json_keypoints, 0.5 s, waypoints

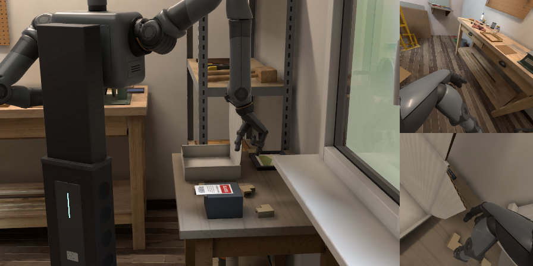R 195 -496 145, -27 17 -95, 59 -74 -30, 42, tips 17 6 124, 27 86 126, 6 43 75, -13 40 67. L 298 297 189, 74 -1 -68, 26 -92 30, 96, tips 17 13 122, 29 -106 123, 6 -107 125, -18 -107 121. Base. Camera -1460 -1078 699, 87 41 -27, 42 -91 0
{"right": {"points": [227.2, -516.9, 258.3, 176.5, -473.3, 154.0, 213.2, -519.4, 135.2], "thumb": [16.8, 6.5, 123.8], "index": [27.1, 86.2, 125.5], "middle": [5.6, 43.5, 74.6], "ring": [-13.1, 40.0, 66.6]}, "left": {"points": [209.2, 298.4, 269.8, 312.6, 243.5, 206.1, 282.6, 350.1, 171.3], "thumb": [16.8, 12.6, 122.0], "index": [29.1, -106.0, 123.5], "middle": [5.6, -106.9, 124.6], "ring": [-18.0, -107.0, 121.0]}, "base": [0.0, 0.0, 0.000]}

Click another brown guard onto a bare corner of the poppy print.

{"right": {"points": [125.3, -404.0, 177.9, 87.4, -376.0, 63.3, 111.1, -432.8, 58.2], "thumb": [16.9, 6.3, 123.8], "index": [27.1, 86.4, 125.5], "middle": [5.6, 43.6, 74.3], "ring": [-13.1, 39.9, 66.7]}, "left": {"points": [209.2, 297.9, 269.9, 312.6, 243.1, 206.2, 282.6, 349.6, 171.4]}, "base": [-0.1, 0.0, 0.000]}
